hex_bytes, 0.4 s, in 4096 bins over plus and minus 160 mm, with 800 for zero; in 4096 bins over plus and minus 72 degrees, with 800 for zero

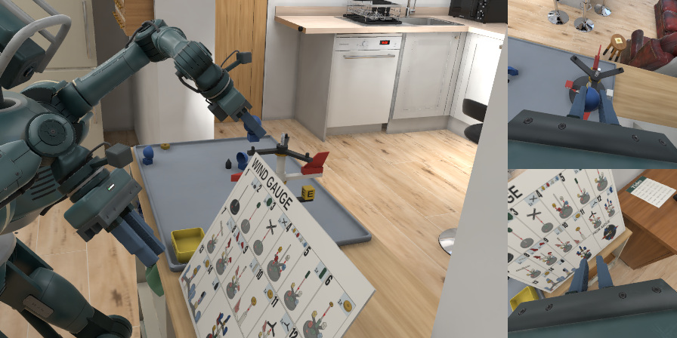R -127 405 594, 66 74 -13, -19 0 -98, 16. L 23 369 1022, 64 74 23, 33 0 -94, 22. Base. Camera 1450, 2 41 91, 100 -4 0

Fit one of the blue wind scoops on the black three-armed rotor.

800800800800800800DAC7E98447EB7EF7FB811FFF800800800
